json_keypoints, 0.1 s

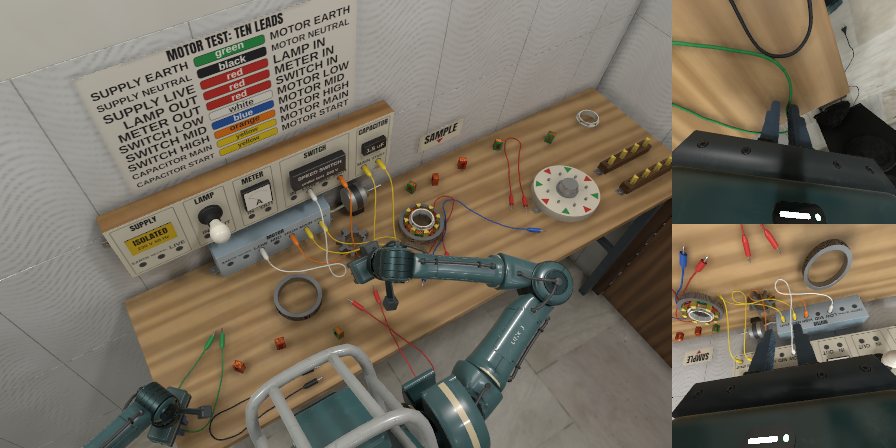R 430 -266 241, 57 0 -82, -1 100 -1, 26. L 365 250 15, 1 0 -100, -74 68 -1, 12. Base. Camera -76 72 1288, 50 -27 -83, -48 -88 -1
{"right": {"points": [361.7, -265.4, 339.7, 430.6, -288.8, 241.5, 430.3, -242.8, 241.1]}, "left": {"points": [364.1, 250.1, 135.5, 353.2, 261.1, 15.4, 377.1, 239.1, 15.6]}, "base": [0.0, 0.0, 0.000]}

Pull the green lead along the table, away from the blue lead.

{"right": {"points": [359.1, -241.1, 331.6, 428.0, -264.5, 233.5, 427.7, -218.5, 233.1]}, "left": {"points": [364.0, 250.2, 136.5, 348.4, 265.6, 16.3, 382.0, 234.6, 16.7]}, "base": [0.0, -0.1, 0.000]}
